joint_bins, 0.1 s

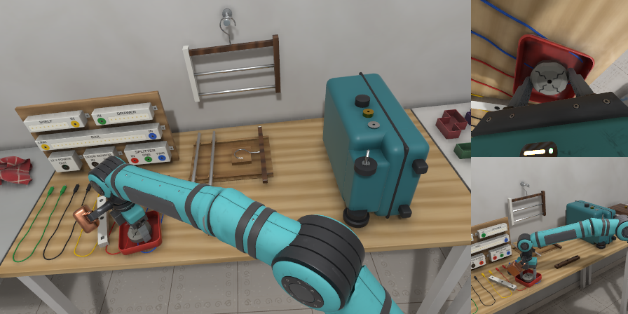R joints -33 37 64 0 80 -79, 847 517 806, -1 0 -100, -93 -37 1, 69. Camera 160 393 1570, 72 -22 -66, -39 -91 -12

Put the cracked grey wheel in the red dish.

128 128 129 128 127 128 137
